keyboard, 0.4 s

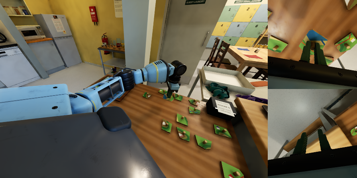R 426 272 -237, 0 100 0, -56 0 83, 30. L 247 424 470, 0 100 -1, 9 1 100, 12. Base. Head 56 38. Camera 512, 0 61 79, 100 0 0

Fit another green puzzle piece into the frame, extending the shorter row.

L> a103 r1 w44 q17 x12
